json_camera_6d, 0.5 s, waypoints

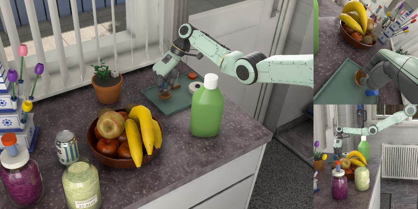R 37 -67 1557, -2 78 63, -84 33 -44, 5, tips 19 39 148, 21 72 149, 9 54 76, -13 51 67. Base. Camera 993, 2 -78 -63
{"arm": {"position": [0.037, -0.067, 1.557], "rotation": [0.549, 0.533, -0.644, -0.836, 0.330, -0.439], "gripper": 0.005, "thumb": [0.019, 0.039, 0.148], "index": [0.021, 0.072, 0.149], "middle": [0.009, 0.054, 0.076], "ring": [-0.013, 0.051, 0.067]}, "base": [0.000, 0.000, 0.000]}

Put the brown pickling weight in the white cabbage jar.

{"arm": {"position": [0.007, -0.103, 1.514], "rotation": [0.588, 0.517, -0.622, -0.809, 0.355, -0.469], "gripper": 0.000, "thumb": [0.021, 0.053, 0.144], "index": [0.023, 0.060, 0.145], "middle": [0.009, 0.054, 0.076], "ring": [-0.013, 0.051, 0.067]}, "base": [0.000, 0.000, 0.000]}
